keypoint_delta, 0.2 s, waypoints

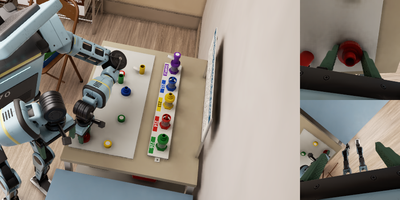R -189 1108 710, 0 100 0, -68 0 -73, 110. L -142 1515 1024, 0 100 0, -43 0 -90, 51. Base. Camera 1534, 9 76 64, 99 -11 0

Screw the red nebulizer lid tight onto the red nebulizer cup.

L506493503506499502495501492 B500500500
